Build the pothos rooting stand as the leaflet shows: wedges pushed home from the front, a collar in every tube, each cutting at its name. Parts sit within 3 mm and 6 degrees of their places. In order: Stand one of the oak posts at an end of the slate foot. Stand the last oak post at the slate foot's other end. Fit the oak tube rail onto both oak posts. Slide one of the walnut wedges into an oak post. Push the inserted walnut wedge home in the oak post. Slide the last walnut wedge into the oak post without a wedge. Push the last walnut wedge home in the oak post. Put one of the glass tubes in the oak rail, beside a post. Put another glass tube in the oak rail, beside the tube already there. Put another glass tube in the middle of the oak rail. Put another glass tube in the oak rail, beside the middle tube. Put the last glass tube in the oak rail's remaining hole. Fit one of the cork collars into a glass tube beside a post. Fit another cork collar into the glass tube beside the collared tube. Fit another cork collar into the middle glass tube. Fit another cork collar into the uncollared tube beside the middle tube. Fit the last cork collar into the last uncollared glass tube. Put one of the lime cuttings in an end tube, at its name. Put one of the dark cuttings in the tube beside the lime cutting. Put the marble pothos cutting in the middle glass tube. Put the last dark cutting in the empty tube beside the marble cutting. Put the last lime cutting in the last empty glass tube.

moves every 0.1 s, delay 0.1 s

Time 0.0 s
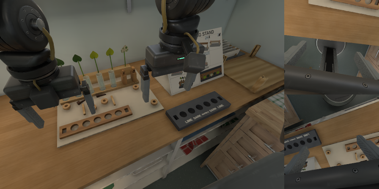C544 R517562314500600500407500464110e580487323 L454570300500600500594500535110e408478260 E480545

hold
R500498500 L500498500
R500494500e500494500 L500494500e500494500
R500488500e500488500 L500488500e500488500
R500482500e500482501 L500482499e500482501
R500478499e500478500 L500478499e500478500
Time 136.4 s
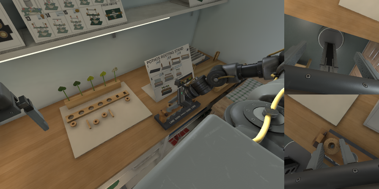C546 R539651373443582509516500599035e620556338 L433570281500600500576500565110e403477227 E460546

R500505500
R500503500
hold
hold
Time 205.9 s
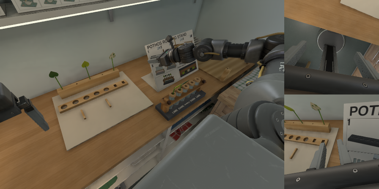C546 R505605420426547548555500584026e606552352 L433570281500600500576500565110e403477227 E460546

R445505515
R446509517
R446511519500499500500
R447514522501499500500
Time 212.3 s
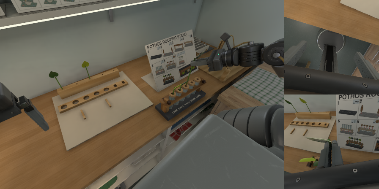C546 R558589388425547546552500585004e634581304 L433570281500600500576500565110e403477227 E460546

hold
hold
R500502500
R500505500500501501500
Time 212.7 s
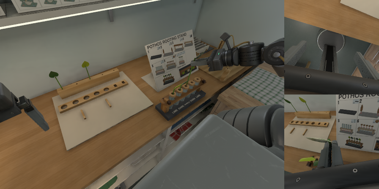C546 R558589388425547546552500585004e634580304 L433570281500600500576500565110e403477227 E460546

R500511500
R500516500
R500523501
R499529501e497514493
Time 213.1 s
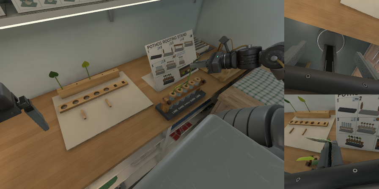C546 R558595389425547547553500585004e634583302 L433570281500600500576500565110e403477227 E460546

R499537501e496517492
R499542501e496518490
R500542500e496516491
R500539499e495516492
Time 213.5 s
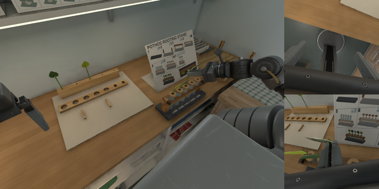C546 R558611389425547547553500585004e632589299 L433570281500600500576500565110e403477227 E460546

R501531498
R501522498
R501513498
R501507499
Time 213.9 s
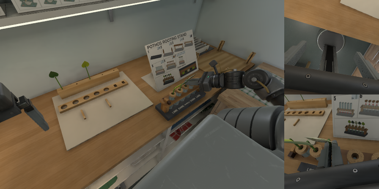C546 R558620388425547547553500585004e631593297 L433570281500600500576500565110e403477227 E460546

R501503499
hold
hold
hold
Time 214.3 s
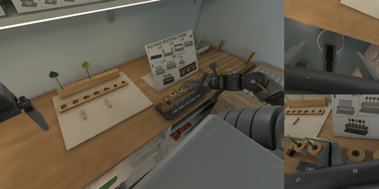C546 R559621388425546547553500585004e631593297 L433570281500600500576500565110e403477227 E460546

R500501500500500499518
hold
hold
R500500500
